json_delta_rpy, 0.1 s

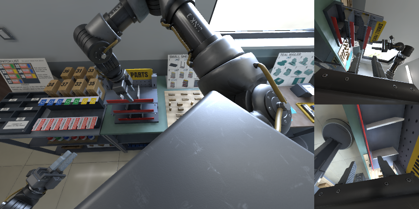R 468 -182 351, -14 -22 -97, 78 -62 3, 59. L 416 184 275, 29 -96 0, 0 0 100, 30. Base. Head -41 56. Camera 105 -46 794, 42 -37 -83, -65 -76 0

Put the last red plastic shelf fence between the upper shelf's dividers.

{"right": {"position": {"x": -12.2, "y": -5.0, "z": 15.9}}}
